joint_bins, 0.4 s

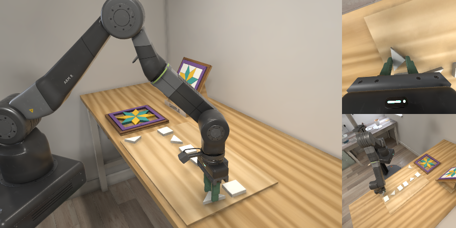R joints 64 59 75 0 45 -17, 249 -538 31, 0 0 -100, 73 68 0, 37. Torso joints 502. Base. Camera -387 -709 584, 83 39 -40, 41 -91 -4

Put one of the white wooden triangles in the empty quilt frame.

127 121 130 128 133 129 1 128 128 128 128
